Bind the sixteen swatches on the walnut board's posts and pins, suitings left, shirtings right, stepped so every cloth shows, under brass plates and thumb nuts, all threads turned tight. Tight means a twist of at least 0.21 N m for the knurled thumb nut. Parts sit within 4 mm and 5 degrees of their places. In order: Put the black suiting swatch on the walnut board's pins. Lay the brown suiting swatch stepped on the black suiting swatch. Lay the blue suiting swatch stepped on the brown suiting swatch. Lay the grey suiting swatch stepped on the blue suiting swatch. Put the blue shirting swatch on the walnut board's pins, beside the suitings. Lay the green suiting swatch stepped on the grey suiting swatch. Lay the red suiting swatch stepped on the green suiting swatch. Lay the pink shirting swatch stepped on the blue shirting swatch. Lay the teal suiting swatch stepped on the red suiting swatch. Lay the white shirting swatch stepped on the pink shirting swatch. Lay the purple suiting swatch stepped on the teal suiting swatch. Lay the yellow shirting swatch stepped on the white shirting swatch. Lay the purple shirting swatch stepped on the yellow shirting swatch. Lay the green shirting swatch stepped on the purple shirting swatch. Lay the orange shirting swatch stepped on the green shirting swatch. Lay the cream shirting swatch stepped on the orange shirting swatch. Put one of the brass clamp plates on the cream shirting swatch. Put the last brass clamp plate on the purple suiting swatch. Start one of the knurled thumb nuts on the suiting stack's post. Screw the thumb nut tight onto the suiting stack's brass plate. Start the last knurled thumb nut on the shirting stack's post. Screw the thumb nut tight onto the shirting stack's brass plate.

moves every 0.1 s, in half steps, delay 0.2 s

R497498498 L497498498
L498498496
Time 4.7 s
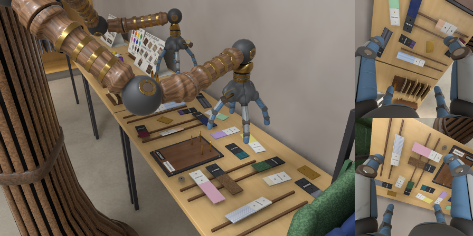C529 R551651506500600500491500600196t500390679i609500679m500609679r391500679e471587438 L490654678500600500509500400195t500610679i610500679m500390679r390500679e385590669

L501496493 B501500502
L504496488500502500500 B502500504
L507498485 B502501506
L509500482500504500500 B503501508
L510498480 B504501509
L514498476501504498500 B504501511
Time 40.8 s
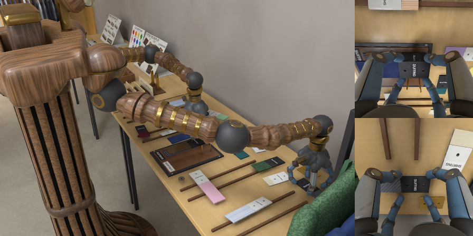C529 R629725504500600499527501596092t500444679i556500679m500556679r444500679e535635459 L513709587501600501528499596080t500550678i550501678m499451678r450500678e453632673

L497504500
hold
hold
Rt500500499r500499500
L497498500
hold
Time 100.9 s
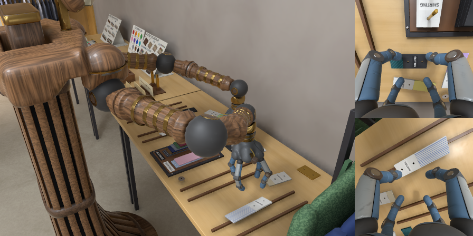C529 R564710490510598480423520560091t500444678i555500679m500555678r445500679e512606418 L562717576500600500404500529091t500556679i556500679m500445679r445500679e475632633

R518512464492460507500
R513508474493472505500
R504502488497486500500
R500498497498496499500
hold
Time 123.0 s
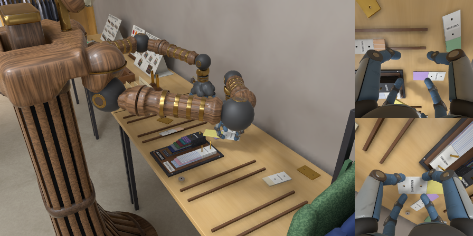C529 R552703571501600500449500586068t500456678i545497678m498544678r456502678e540619468 L525703631500600500530500595100t500560679i560500679m500440679r440500679e438620689

R418502484500440503500e497498490
R432504487500450503500
R447502489499462502500
R462500493499474502500
R478500495499486502500
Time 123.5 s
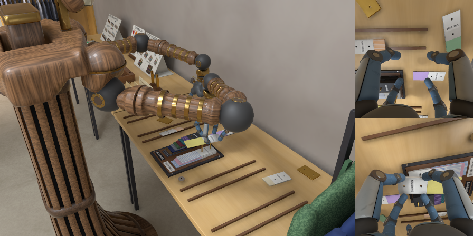C529 R529704567501600501409500541068t500456678i545497678m498544678r456502678e539618463 L525703631500600500530500595100t500560679i560500679m500440679r440500679e438620689

hold
R497498500499500502500
hold
hold
R496502499 L517500495t500499500i499500500r501500500
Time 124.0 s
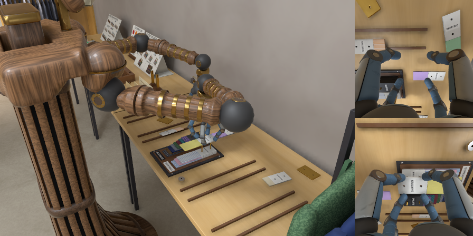C529 R525704565500600500404500529068t500456678i545497678m498544678r456502678e539617463 L525702631500600500530500595100t500560679i560500679m500440679r440500679e438620689

R491506498501502498500 L540502488t500496499i495500499m500506499r506500499
R494508498 L560512481t500498500i498500500m500502500r503500500
R498508499 L574524477t500498500i498500500m500502500r502500500
R500508500 L588534473501502498500t500495499i494500499m500506499r506500499e571522426
R497506500 L595540470t500499500i498500500m500502500r502500500e575518414
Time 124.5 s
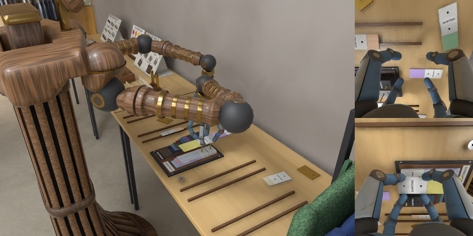C529 R524705565500600500404500530068t500456678i545497678m498544678r456502678e539619463 L533704629499600500530500595095t500557678i557500678m500443678r444500679e445622683

R497506500 L588538473t500496499i494500499m500506499r507500499
L574532477t500501501i502500501m500498501r498500501
R496500502 L555524482
L537516488
L518506496t500501500r498500500
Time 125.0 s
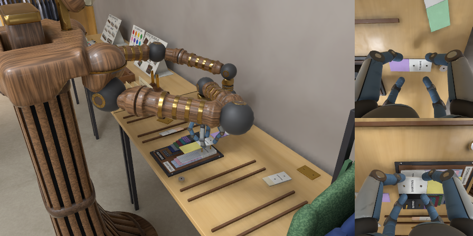C529 R524707565500600501404500530068t500456678i545497678m498544678r456502678e539620463 L558714621498600500531501595087t500554678i553500678m500447678r448500678e463627661

L503500500
hold
hold
hold
hold
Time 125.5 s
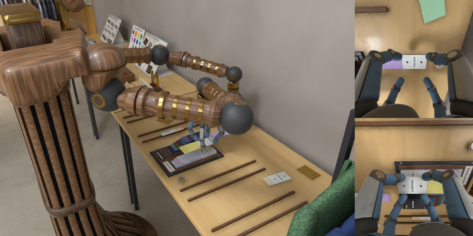C529 R524707565501600501404500530068t500456678i545497678m498544678r456502678e539620464 L563716619500600500531500595092t500556679i555500679m500444679r445500679e466629656

hold
R498502499506500502500 L497514500500502500500
R498508499509500505500 L500528500
R498512499 L500534497
R498514499 L498532499
R497518500 L496528502e503514487
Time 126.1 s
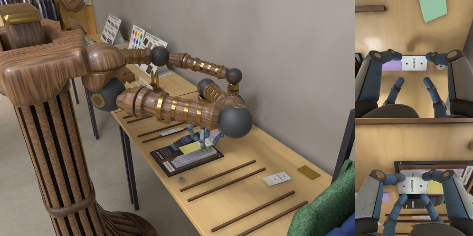C529 R524708565499600504405497530068t500456678i545497678m498544678r456502678e538622460 L563720619500600500532500595092t500556679i555500679m500444679r445500679e466631654

R496520502498500499500 L496520502e506508487
R496520502497500498500 L497508500
R496520502495500496500
R496518502
R498514503497500498500
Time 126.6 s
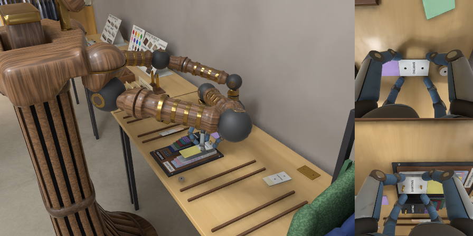C529 R524714565499600503404498529068t500456678i545497678m498544678r456502678e538625461 L564727619500600500532500595092t500556679i555500679m500444679r445500679e467633653

R499512502
R497508500498500499500
R497504500
hold
Lm501500500
